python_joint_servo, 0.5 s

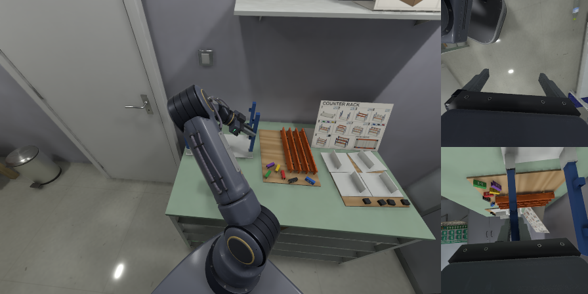R joints -5 51 -59 82 -30 67 118, 339 -580 181, -62 -54 -57, 66 -75 0, 16. L joints 43 -29 -22 123 -21 67 -39, 90 441 252, 0 0 -100, -34 94 0, 110. Torso joints 414. Base. Head -45 48. Camera 27 -56 743, 47 -47 -75, -71 -71 0
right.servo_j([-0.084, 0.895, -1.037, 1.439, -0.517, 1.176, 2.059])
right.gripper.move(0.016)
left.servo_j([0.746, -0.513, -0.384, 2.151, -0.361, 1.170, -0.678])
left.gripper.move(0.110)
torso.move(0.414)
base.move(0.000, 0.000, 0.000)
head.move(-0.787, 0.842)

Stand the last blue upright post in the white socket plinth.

right.servo_j([-0.047, 0.958, -1.014, 1.444, -0.496, 1.123, 2.099])
right.gripper.move(0.000)
head.move(-0.784, 0.842)
